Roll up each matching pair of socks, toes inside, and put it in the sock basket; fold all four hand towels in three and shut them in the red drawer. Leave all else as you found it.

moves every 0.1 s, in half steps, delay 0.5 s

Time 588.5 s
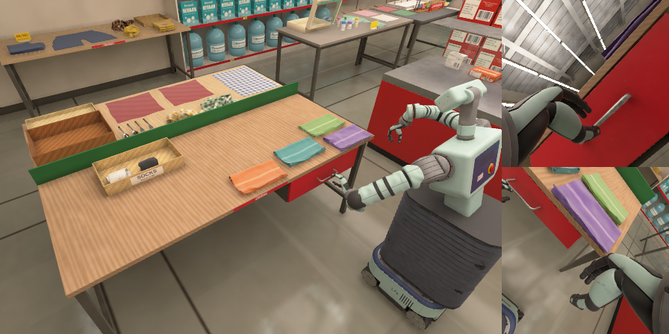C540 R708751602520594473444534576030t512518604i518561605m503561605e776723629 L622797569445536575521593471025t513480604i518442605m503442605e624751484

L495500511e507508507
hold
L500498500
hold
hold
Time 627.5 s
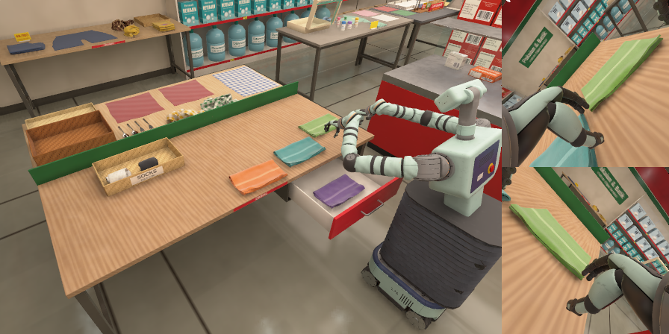C540 R664752655489598515442481580049t513509605i518570605m503570605e757728624 L620751622489598515558519420048t513491604i518430606m503430605e624729524

hold
L502498497502500501500
R502496497 L502498497
hold
hold
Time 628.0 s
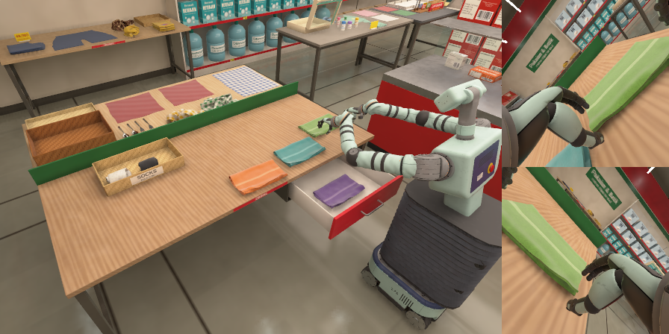C540 R657755667485597521443475578049t513509605i518570605m503570605e750726622 L613754635485597521557526422048t513491604i518430606m503430605e630728533

L501498496
R501498496 L501498496
hold
hold
hold
R498498503 L498500503
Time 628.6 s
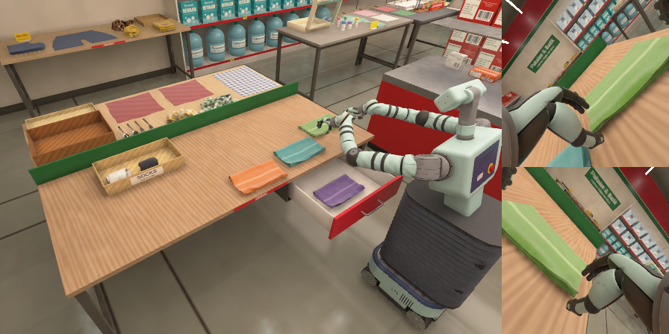C540 R657755667485596521443474578049t513509605i518570605m503570605e750726622 L613755635484596521557527422048t513491604i518430606m503430605e630728533

R493502507 L493504507
R489508512498500499500 L489508512498500499500
R489512517 L489512517
R490518518498500499500 L487518515498500499500
R490522515 L490522515
